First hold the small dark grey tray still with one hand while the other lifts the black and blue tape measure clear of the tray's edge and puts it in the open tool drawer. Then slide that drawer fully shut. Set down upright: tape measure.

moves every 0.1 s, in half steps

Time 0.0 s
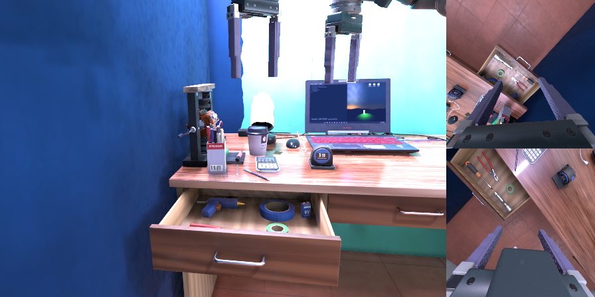C515 R567509423500600500582500557080e616465403 L513504387500600500418500443080e477464351

L500500500500500500472
R501498512504504501500 L497498505501508502500
R504498528513512502500e518480505 L493498511502518501500e484478511
R510496547523522506500e532466509 L489496518503532503500e473462516
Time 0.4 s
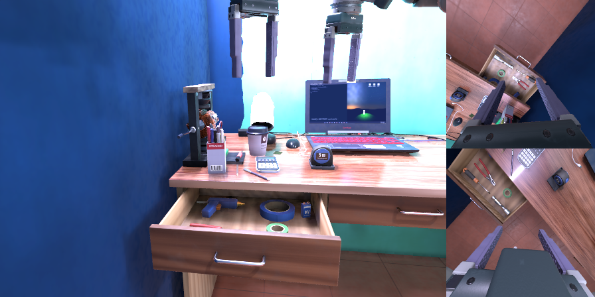C515 R568508426499600506585497552080e618464403 L512503389499600501413500450063e476462351

R512494563529528508500e535462506 L484494523504544505500e470450519
R515490573534532509500e526476496 L485490525504554507500e471442521
R514490577538534508500e516490491 L481490528506558507500e472436519
R516490577538534508500 L483490528506560507500e479450513
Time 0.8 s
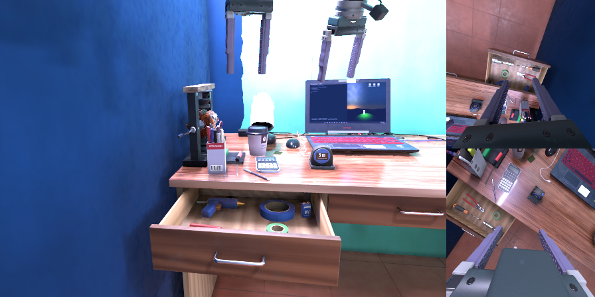C515 R571507441498595531595492530080e623459403 L509502394495600506401496486052e470450356

R516490577538534508500 L483488528506560507500
R518488576538534508500 L485486527507562508500
R518488576538536508500 L485484525507562508500
R518488574536534508500e485528486 L486482525507564508500
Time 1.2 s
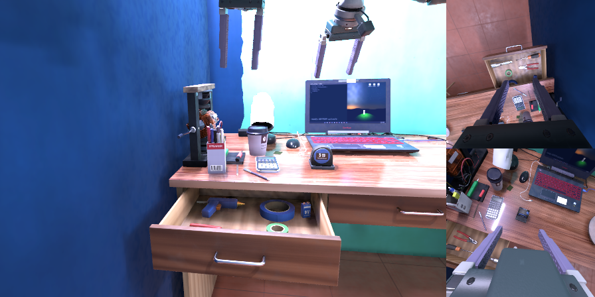C515 R575504457504584554600493504080e623461401 L506499400494599513405490530052e467444357

R518488570536532508500 L488482522507562508500
R518490561533530507500 L490480522507564508500
R512492549526524505500 L491480519505564509500
R507494529516514504500 L493480519505564509500
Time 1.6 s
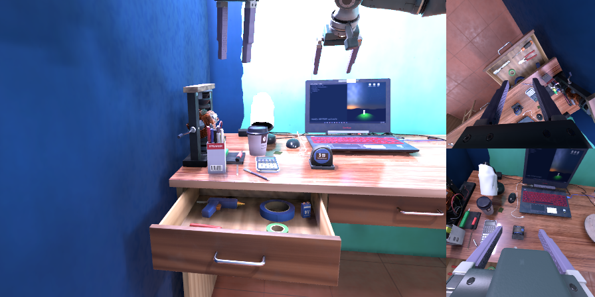C515 R578502469512572569599499484080e619466399 L504495404495598519429483568052e465440357

L495478518506564507500
L494476514506564507500
R500500500 L496474514507562508500
L497476511507560508500
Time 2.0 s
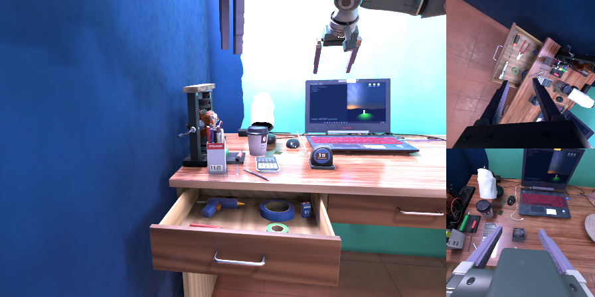C515 R578502470512571570599500483080e618467399 L503490407500597525466477591052e462436355

L499476511506558507500
L500480508504548505500
L499484504504536505500
L499490502503522503500
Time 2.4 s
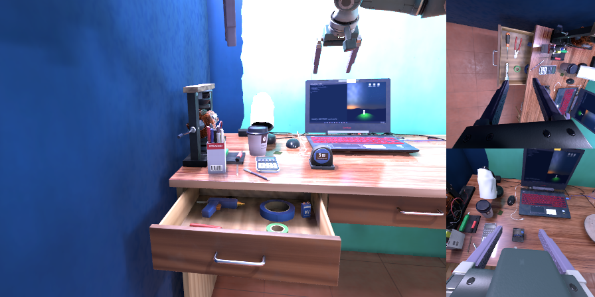C515 R578502470512571570599500483080e618467399 L503486409504596527497473596052e461433354

hold
hold
hold
R500502500 L500504500
R500510500e500510500 L502510499e502514499
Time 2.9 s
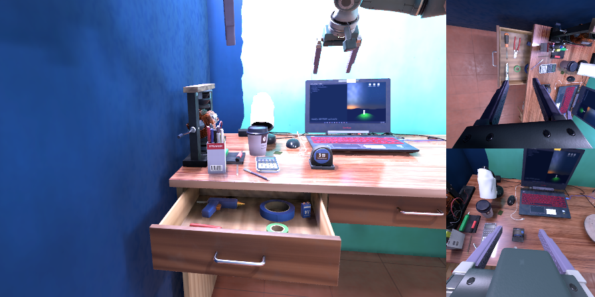C515 R578502470512571570599500483080e618467399 L503486409505596527499473596052e460433354

R500518500e500520500 L502518499e500522500
R500528500e500530500 L500526500e500530500
R500532500e500534500 L500532500e500534500
R500542500e500542500 L500542500e500542500
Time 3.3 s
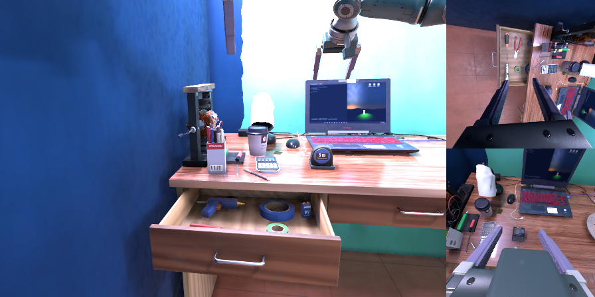C515 R578508470512571570599500483080e618472399 L503491409505596527499473596052e460439354

R500550500e499548498 L500552500e500548500
R500558500e499550496 L500558500e500552500
R500554500e499546496 L500552500e500550500
R500548500e499544498 L500546500e500546500
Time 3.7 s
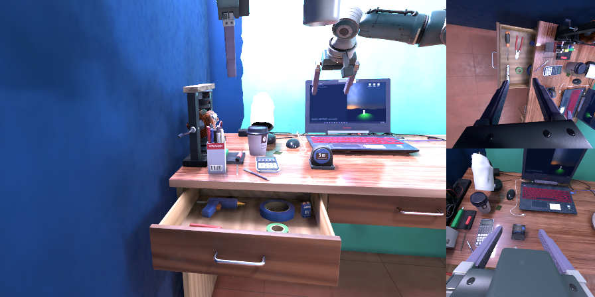C515 R578519470512571570599500483080e618482399 L503502409505596527499473596052e460449354

R500544500e500544500 L500542500e500544500
R500542500e500544500 L500544500e500544500
R500540500e501542502 L500542500e500542500
R500542500e500542500 L500542500e500542500
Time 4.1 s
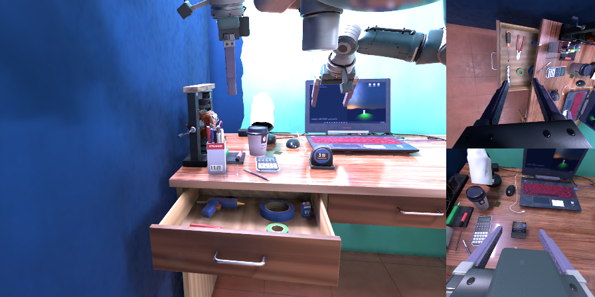C515 R578527470512571570599500483080e618491399 L503511409505596527499473596052e460458354

R500542500e500544500 L500542500e500542500
R499544498e500544500 L500544500e500542500
R500542500e501544502 L500542500e500544500
R500546500e500546500 L500544500e500546500
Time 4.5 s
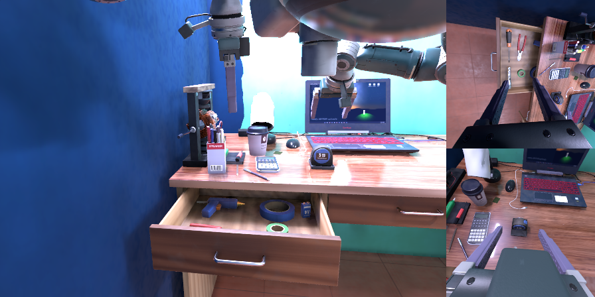C515 R578537470512571570599500483080e618500399 L503520409505596527499473596052e460467354

R500546500e500544500 L500546500e500546500
R500546500e500544500 L500546500e500544500
R500544500e500544500 L500544500e500544500
R500540500e500544500 L500540500e500542500
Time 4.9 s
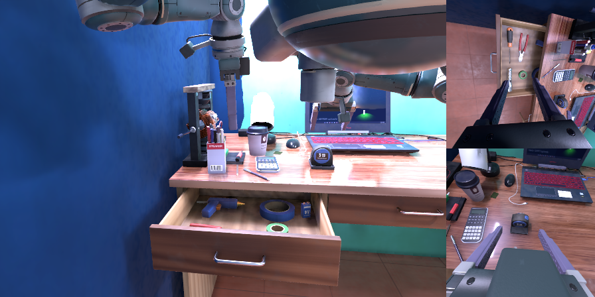C515 R578546470512571570599500483080e618509399 L503529409505596527499473596052e460476354

R500542500e500544500 L500542500e500544500
R500542500e500542500 L500542500e500542500
R500544500e500542500 L500544500e500544500
R500544500e500542500 L500544500e500542500
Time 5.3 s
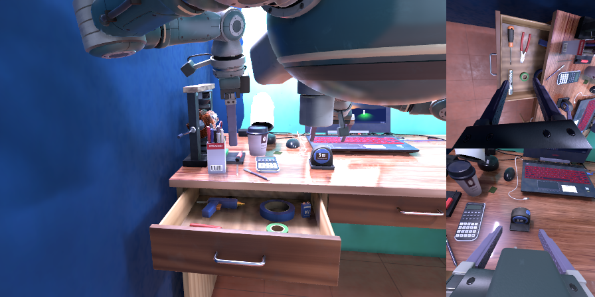C515 R578555470512571570599500483080e618518399 L503538409505596527499473596052e460485354

R500542500e500542500 L500542500e500542500
R500540500e500542500 L500540500e500540500
R500542500e500542500 L500542500e500542500
R500544500e500544500 L500544500e500544500
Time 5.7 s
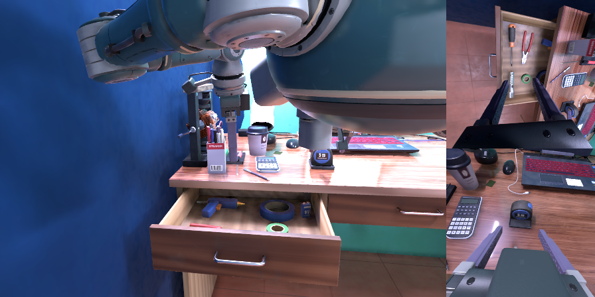C515 R578563470512571570599500483080e618527399 L503546409505596527499473596052e460494354

R500542500e500542500 L500540500e500542500
R500538500e501542502 L500538500e500540500
R500534500e501542504 L500534500e500538500
R500526500e501534504 L500526500e500532500
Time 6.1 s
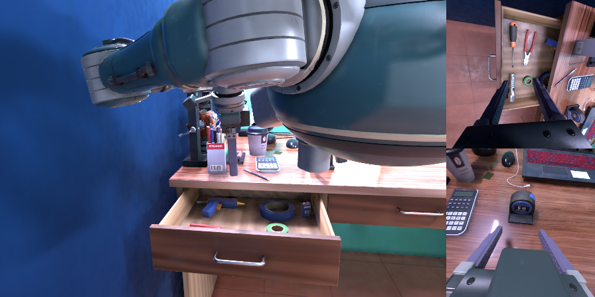C515 R578572470512571570599500483080e618536399 L503555409505596527499473596052e460503354

R500516500e501520502 L500516500
hold
L500504500
hold
